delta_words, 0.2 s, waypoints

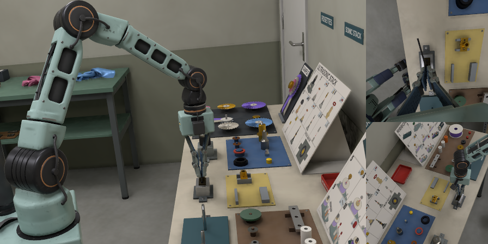R -4 568 1256, 0 100 -1, 99 0 14, 3. Base. Camera 646, -3 31 95, 100 10 0

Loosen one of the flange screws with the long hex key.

R left 2 near 2 ccw 28 close 3 B500500500
